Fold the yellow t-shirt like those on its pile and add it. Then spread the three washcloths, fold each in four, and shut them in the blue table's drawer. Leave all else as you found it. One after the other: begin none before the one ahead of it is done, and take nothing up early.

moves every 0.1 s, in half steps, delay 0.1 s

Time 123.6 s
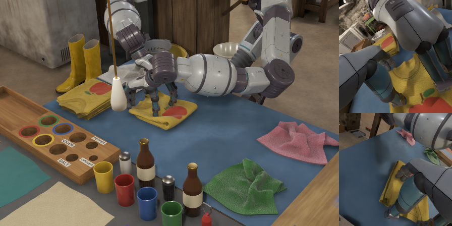C533 R484742653498600501581502442107t521496654i530623654m506624655e439686774 L467741629495600503581506442094t522502653i530387654m505387654e590721640

R494506502t500497500i500503500m500504500 L496502504500500500500m500499500
R494506502t500495499i500505499m500507499 L496502504i500496500m500496500
R496504504502500500500 L494502502t500503500i500494500m500494500
R496504502i500502500m500504500 L496502502t500505500i500491500m500491500
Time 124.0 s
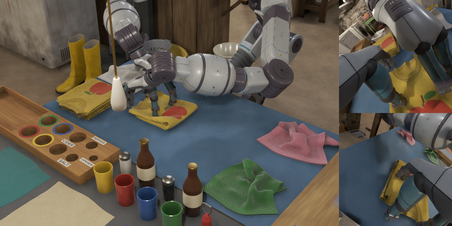C533 R483742654498600501581502442118t521491653i530629654m506630654e439687775 L466741630496600503581506442103t521505652i530382655m505383654e589721641

Ri500498501m500501500 Lt501503501i500492500m500491500
R500504500i500496501 Lt501500501
Rm500498501 Lt501497501
Rm500498501 Lt501496501
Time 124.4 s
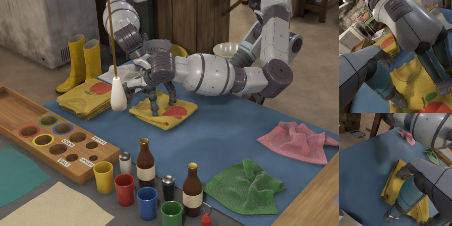C533 R483742654499600501581502442118t521490653i530627654m506631654e439687776 L466741631496600503581506442113t522507653i530374654m505374654e589721641

Rm500497501
L498502500t501497501
R500502500i500498501m500496501 L498500500t501496501i500501500m500501500
R500494500502504502500i500499500m500495500 L498494500500500498500t500497501
R500484500502508500500t500502501i500497500m500497500 L500486498498500498500t499499500i500502500m500502500
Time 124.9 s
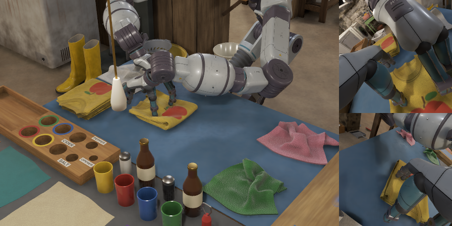C533 R483742654499600501581502442116t521490653i530626655m506629655e439687776 L466741630496600503581505442110t522504654i530375655m505374654e589721641

R502476500500512500500m500496500 L500476498498500498500t499501500
R504470500498514500500t500508501i500498500m500499500 L502470498496500496500t499496500i500504501m500503500
R506472500498516498500t500502500m500498500 L502472498496500494500t499501499i500503500m500503500
R506478500500520498500t500503500i500497500m500496500e492474514 L504480496496500496500t500501499i500502500m500501500
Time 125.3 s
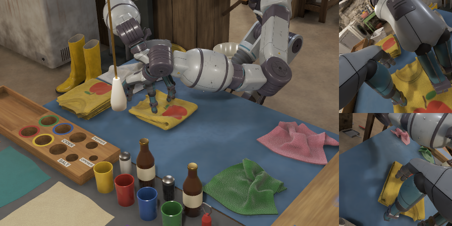C533 R484736654499600501574501433107t521496654i530622655m506625654e437683778 L466735630499600501581501442103t521502654i530379655m505377654e586717639

R510484496500524500500t500501499i500496500m500495500 L504486494t500492501i500507501m500505501
R514484494498528500500t500503500i500495500m500495500 L508488492t500500499i500501499m500504500
R516488494498528500500t500503500i500496500m500495500 L510488490t500498499i500503499m500505500
R514488494500528500500t500505501i500496500m500498500 L510490490t500501499i500501499m500504500
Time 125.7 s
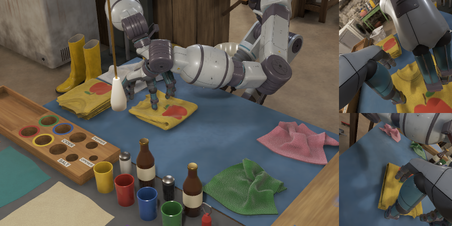C533 R486733653499600501559501420099t521498653i530617655m506619654e436677780 L468732628500600500581500442098t521500654i530383655m505382654e587715639

R516490492500528500500t500515501i500491501m500495500 L510492488t500497500i500504500m500505500
R518490488498530500500t500501500i500498500m500497500e502464496 L512492486t500494501i500505501m500503500
R522490488498530500500t500500499i500497500m500495500e504460494 L514490486t500499500i500502500m500501500
R522490488500528500500t500498499i500498499m500495500e506462492 L514492486t500497500i500504500m500503500
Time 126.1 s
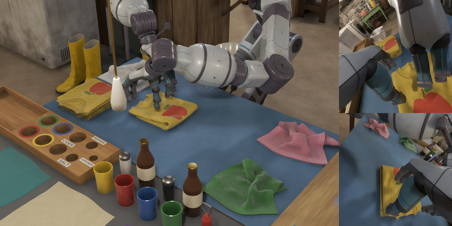C533 R490731651500600501540501408089t521504654i530612655m506614654e436669780 L470730626500600500581500442090t522496654i530387655m506386655e589714638

R522492486500528500500m500495500 L514494486m500505500
R522494486500528500500t500503500i500496500m500495500 L514496486t500497500i500505500
R522496486498530500500t500504500i500496500m500495500 L516496484t500497500i500505500m500505500
R520496486498530502500t500504500i500494500m500495500 L516496484t500497500i500505500m500505500
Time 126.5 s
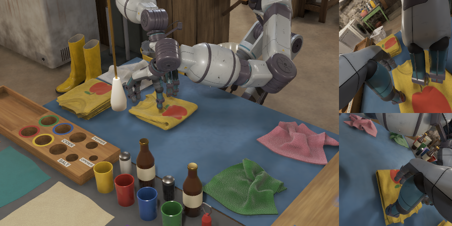C533 R495730649500600501519501402081t521506653i530607655m506608654e438663776 L474729623500600500581500442082t522494654i530392655m506391655e591713637

R522496486500528502500t500504500m500495500 L514496486t500497500i500504500m500505500
R520496484500528500500t500505500i500495500m500495500e519478472 L514498486t500497500i500505500m500505500
R518498486500530500500i500496500m500495500e519476474 L514498486t500497500m500504500
R516498488500530500500t500504500i500496500m500495500 L512498488t500497500i500504500m500504500
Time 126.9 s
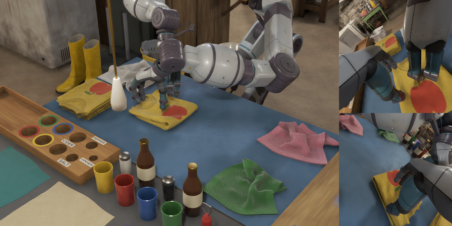C533 R498729646500600501500501400071t521511653i530602654m506602654e441660772 L476728620500600500581500442074t522491654i530397655m506396655e593713637

R516500488500528500500t500504500i500497500 L512500488t500497500m500503500
R514500486498528502500t500504500i500497500m500497500 L512500488t500496500i500503500m500504500
R512500486498530502500t500504500m500498500 L512500490
R512500486500530500500t500504500i500497500m500497500e523488470 L512500490t500496500i500503500m500503500
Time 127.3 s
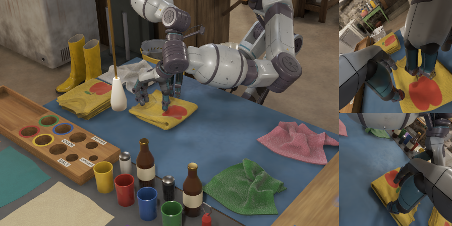C533 R502729643500600500478500402062t521515653i530598654m506598655e445657767 L479728618500600500581500442066t522488654i530401655m506401655e595712637

R512502488500530500500t500504500e525488469 L512502490t500496500
R512502488500530502500t500504500i500497500m500497500e527490467 L512502488t500496500i500503500m500503500
R510504486500530502500m500499500e527494467 L510502490t500496500
R510502486500530500500t500508499i500494499m500497499e529494467 L510500490t500496500i500504500m500503500e508494496
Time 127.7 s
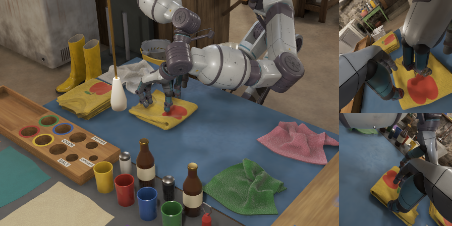C533 R505729640500600500454500411054t521520653i530594655m506594654e452655759 L482728615500600500581500442058t522483654i530404655m506404655e597712636

R510504486500530500500t500501500i500499500m500498500e529496467 L510502490t500496500
R510500486500530502500t500503500i500498500m500497500e531500465 L510500488t500495500i500504500m500503500
R508506486502530502500t500503500i500499500m500499500e529522463 L512506490t500495500i500502500
R506504484500530500500t501510498i500494499m500497499e525540465 L510504490t500495499i500504499m500503499
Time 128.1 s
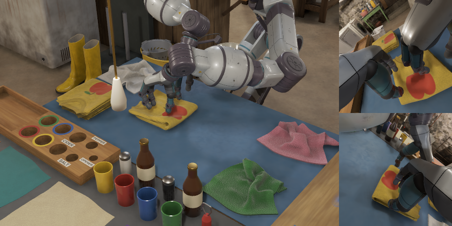C533 R506730637500600501435500424047t521524653i530591654m506592654e458657752 L484729613500600500581500442049t522477654i530408655m506408655e599712636

R508508486500530500500t500502500i500498500m500498500e523554466 L510506490t500499500i500502500m500502500
R506508486500530502500t500503500i500498500e525552469 L510506492t500497500i500503500m500503500
R506510486500530502500t500509499i500494500m500496500e529554467 L510506492t500496499i500502500m500501500
R506508486500530502500t500501500i500499500m500498500e531550469 L510504492t500487498i500507499m500504499
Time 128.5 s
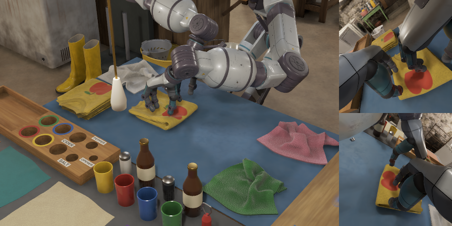C533 R508731634500600500419500441037t522531653i530587654m506589654e463668745 L487730611500600500581500442042t522474653i530411654m506410654e601712636

R506510486502528500500t500501500m500499500e535534467 L510508492t499498500i500502500m500503500
R504508488500524500500t499495501i500502501m500499501 L508506492t500498500i500502500m500502500
R502504494500512502500 Lt501491498i500507499m500504499e510490496
Rm500499500 Lt500502500i500499500m500500501e514476492
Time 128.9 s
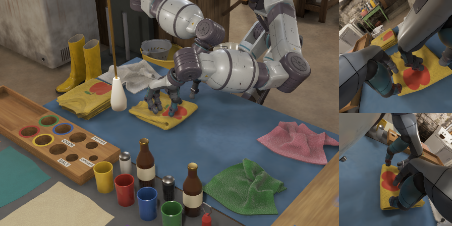C533 R509733632500600501411500455037t521530653i530587655m506587655e468673740 L488731610500600500581500441032t522467652i530416654m506414654e603711636

Lt500504501m500499501e514470490
R500502498500502500500t500501500i500499500 L502500500t499507502m500499501e512472490
R500504496500508500500t500501500 L504504498e512480494
R502504494500510500500 L504502496e508486496
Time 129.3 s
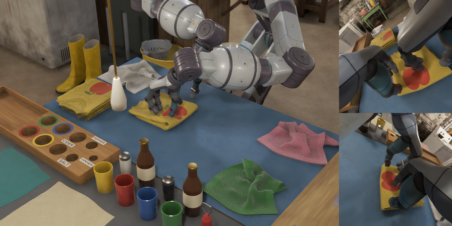C533 R509733632500600501410500456037t521530653i530586655m506587654e469673740 L489731610500600500581500442036t521470653i530414654m506413655e605706634

R502502496500506500500 L502502498
hold
hold
hold
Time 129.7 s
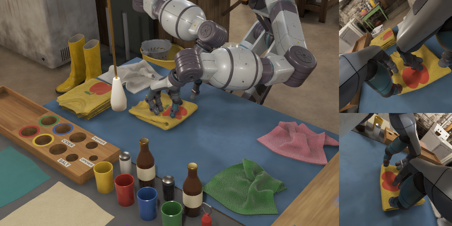C533 R509733631500600501409500460036t521530653i530586655m506587654e470673738 L489732610500600500581500442037t521471653i530414654m506414655e606705634

R500506500500496500500 L500506500
R502514498500492500500 L500512500502500500500
R502520498500488502500 L500520502
R500522498498486502500 L498522502
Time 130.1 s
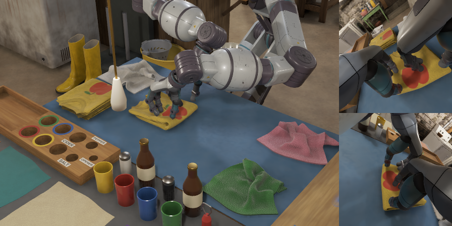C533 R509735631499600501410500456036t521530653i530586655m506587654e470674739 L489733610500600501581501442037t521471653i530414654m506414655e606705634

R502524498498486500500 L500524502
R502522498498486500500 L500522502
R500520498498488500500 L500518500502500502500
R500516498500492500500e494522506 L498514500
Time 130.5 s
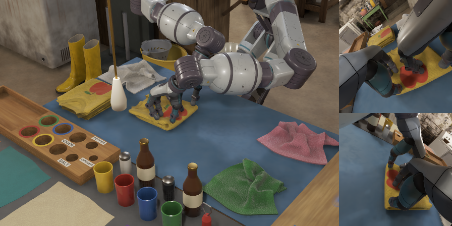C533 R509740630498600499416498446036t521530653i530586655m506587654e467677741 L489738610499600501581501442037t521471653i530414654m506414655e607708635

R500510498500496500500 L500510500
hold
L500500500
hold
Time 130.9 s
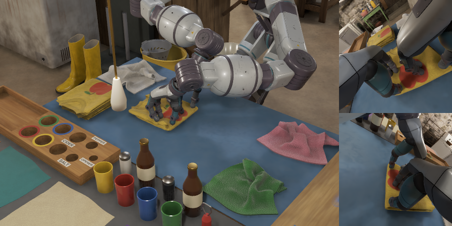C533 R510741630498600499417498444036t521530653i530586655m506587654e467679741 L489740610499600501581502442036t521471653i530414654m506414655e607709635

hold
R500502500 L500502500
R500504500 L500504500
R500506500 L500506500
R500508500 L500508500
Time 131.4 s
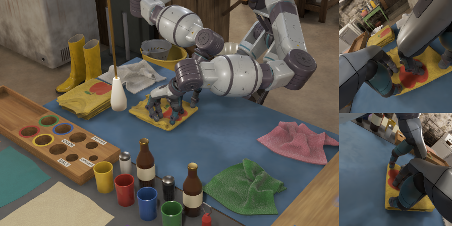C533 R510742630499600499417498444036t521530653i530586655m506587654e467680741 L489740610499600501581502442036t521471653i530414654m506414655e607709635

R500508500 L500508500
R500508500t500499500
L500506500t500499500
R500506500 Lt500499500
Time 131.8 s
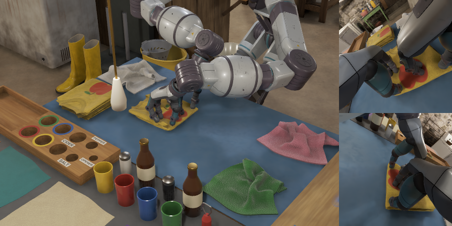C533 R510743630499600499417498444035t521531653i530586655m506587654e467680741 L489741610499600501581502442036t521471653i530414654m506414655e607709635

L500506498t500499499i500500501
R500508500m500499501 L500506498t500500499
hold
L498508500
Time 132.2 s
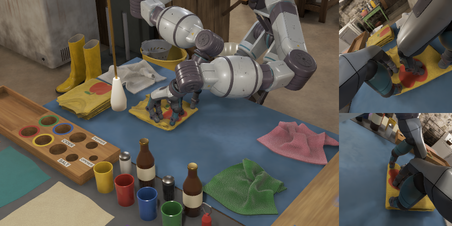C533 R510743630499600499417498444035t521531653i530586655m506586655e467680741 L489741610499600501581502442035t522470653i530414655m506414654e607709635

R500508498t501498501
Rm499500500
Rt501497501 L500508498m500499500
Rm500501499 Lt500500501
R500510500t500499500i500499499m500499499 Li500501500m500501501
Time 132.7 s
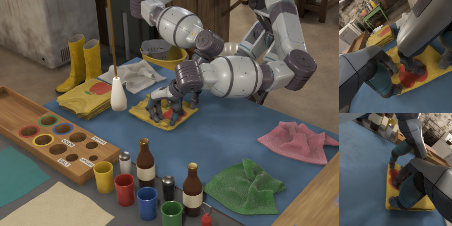C533 R510743630499600499417498444035t521531653i530586655m505586655e467680741 L489741610498600501581502442035t521470653i530415655m506414654e607710635

R498510498t500504499i500496499m500497499 L498510500i500503499m500500501
Rt501510498i500493498m500495499 Lt501490498i500509498m500503499
R498508498t502518496i500489498m501493499 L498510500t501480495i500515496m500506498
R496508498t503524493i500485496m501492498 Lt502474492i500517495m500508497
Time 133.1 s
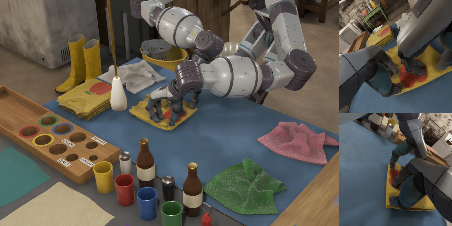C533 R510743630499600499417499444025t521536652i530581653m505582654e467681741 L488742610498600501581502442028t522466653i530420654m506417653e607710635

R496508498t502520494i500487497m500493498 L498508500i500513496m500507498
R496506498t501514495i500490497m500494498 Lt501487496i500509498m500506500
R498506498t501510497i500491498m500495499 L498506502t501488497i500510498m500505500
R498508498t501510497i500490497m500495499 L498508502t501487496i500511497m500505499
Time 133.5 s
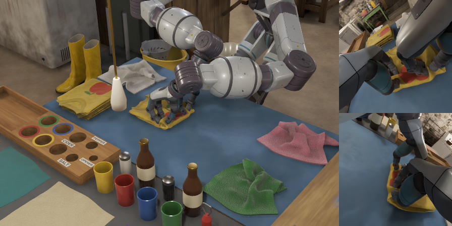C533 R509744630498600499417498444003t523551648i530573652m506576652e467681741 L488742611499600501581502442007t523453649i530428652m506423652e607710635

Rt501511497i500489497m500494499 Lt501485495i499512496m500506499
R498508498t501513496i499488496m500494499 L496508500t501484495i499512496m500506499
Rm500493498 L496510500i499513496
R496510498t501514495i499487496 Lt502483494m500506498
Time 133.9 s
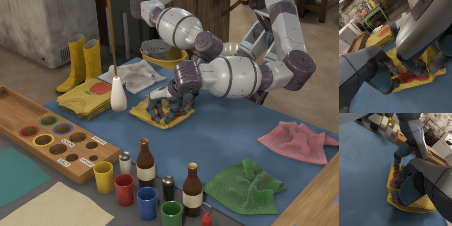C533 R509744629498600499417498444002t523551650i529573653m506573653e467681741 L488742611499600501581502442005t522453651i529429653m506427652e607710635

R496510496t501515494m500493498 L498510500t502482493i500514495
Ri500486495 L496510500m501506498
R496510498t502516494i500486495 L496510500i500514495
R496510498m501493498 L496510500t502481493
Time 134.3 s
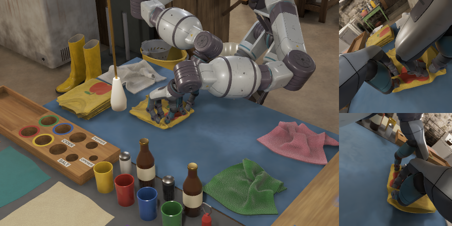C533 R508744629498600499417498444001t522550650i529572653m505572653e467681741 L487742611499600501581502442004t523454651i530430653m506428652e606710635

R496510496i500485495
Rt502517494 L496510500i499514495m500506499
R496510498 Lt501480493
Rt502518493i500485494m500493497 Li500515495
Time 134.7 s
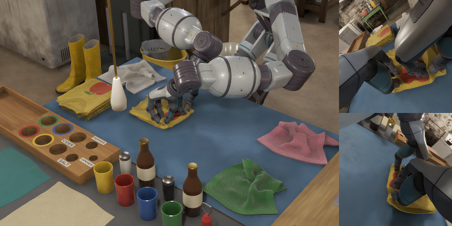C533 R508744629498600499417498444001t523550650i529571654m506571653e467681741 L487742612499600501581502442004t523454651i529430653m506429653e606710635

Lt502478492i500515494m500505498
Rt502519493 Li500516494m500506498
R498510498
hold
Ri499484494
Lt501477492
hold
hold
Lt502477491i499517493m500507497
Lt502476491
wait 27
R496498500 L498498500
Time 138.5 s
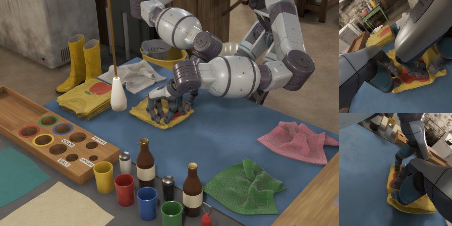C533 R508744629498600499417498444000t522550651i529571654m506570653e467681741 L487742612499600501581502442003t523454652i531431654m506431653e606710635

R494482502 L494484502
R492472504 L492472506
R490464506m501493498 L490462508
R488460510500498500500 L488458510500498500500
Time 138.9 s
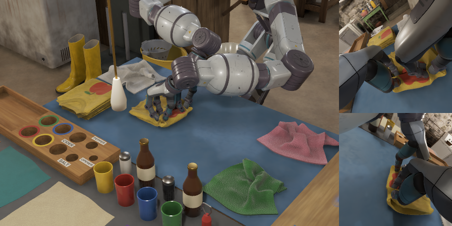C533 R506738629499600499417498444000t522550651i529571654m506570653e466679742 L485736612499600501581502442002t523453652i531431654m505431653e604708635

R484460514500496500500t502519492e482472516 L486460510500496500500
R482460514500496500500t502520492i500483494m500493497 L482462512500496500500
R480460514500496500500 L480462514500496500500
R480462516 L480462514
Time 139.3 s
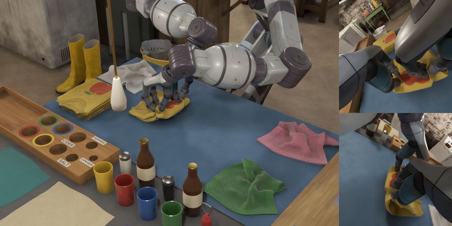C533 R502729632498600499419498442000t522550651i530571654m506569654e461673746 L482728615499600502583502444002t523453652i531431654m505431653e601706634

R478464518500496500500m500492497 L480462514500496500500
R476464517t502521492i499483493 L478464514500496500500
R476464517502496498500e477476526 L478464514500496500500
R476464517 L478466514e482482498
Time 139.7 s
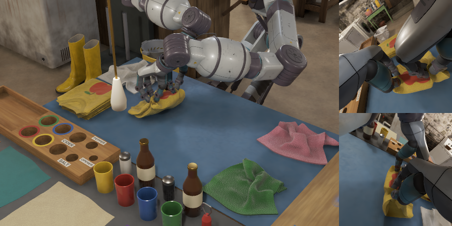C533 R497722636499600499420498440000t522550651i529571654m505568654e457669751 L477720618499600502584502446002t523453652i531431654m505431653e596703634

R476466517500496500500t502522491i500482493 L478466514500496500500
R476466515498494502500 L478466514498494502500
R474466517498492502500m501492496 L480468514498492502500
R474466517498490502500 L480466512498490502500
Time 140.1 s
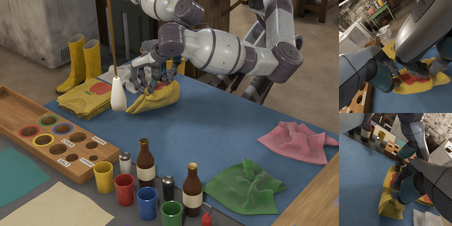C533 R492714639498600498423497437000t523550652i530571655m505568654e452666756 L472712621498600501586502450002t523453652i531431654m505431653e593700633

R472468517498490502500 L478466510498490504500
R470468515498490502500e477478534 L476466509496490504500
R470466515498488502500e479478532 L476468509496488504500
R470466515498488504500 L478468510496488504500
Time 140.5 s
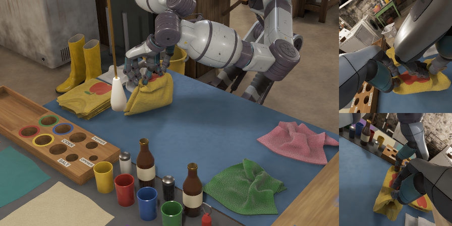C533 R485707643496600496428495431000t523550652i530571655m506568654e447662763 L467705623496600498590503457002t523453652i531431654m505431653e590697633

R468470515498488504500 L478470508498488504500
R466472515498488502500 L476470505498490504500
R468472515496490502500 L476472507498490504500
R466474515496490502500 L476476507496488504500
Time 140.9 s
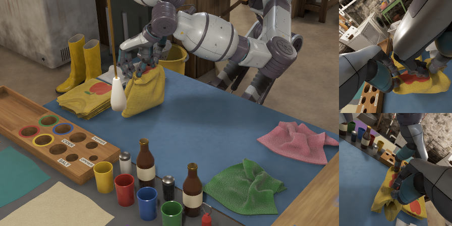C533 R478701646494600494435491425000t523550652i530571655m506568654e442660771 L462699624494600496593504465002t522453652i531431654m505431653e587695633

R466476513498488502500 L476478507496488504500
R464478513498486504500e481488538 L476478505498486504500
R462482511498482504500e481492538 L476480503498482504500
R462482511498480504500 L476482503498480506500
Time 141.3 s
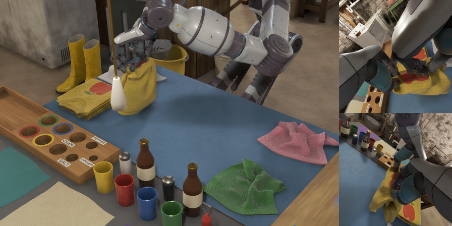C533 R470696648492599491443488418000t523550652i530571655m506568654e438658778 L457694625492599494597506475002t522453652i531431654m505431653e584693634

R460482511498482504500 L476484501498482506500
R458482511498482504500 L474484501498482506500e490486500
R456484509500480504500 L474484501498480504500
R456486509498480504500 L474484501498480506500
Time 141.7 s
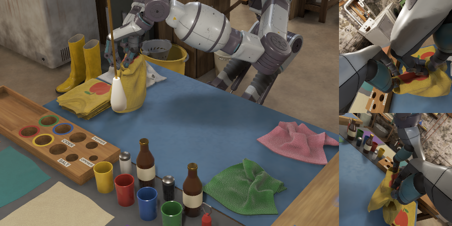C533 R461692650491599489456486411000t523550652i530571655m506568654e434659786 L451690625490599491599509489002t521453652i531431654m505430653e581690634

R454486507498480504500 L474486499498482506500
R454488507498482504500 L476488499498482504500t503477491
R454490505498482504500e489502528 L474490499498480504500m501507497
R456494505498480504500 L474492501498480506500
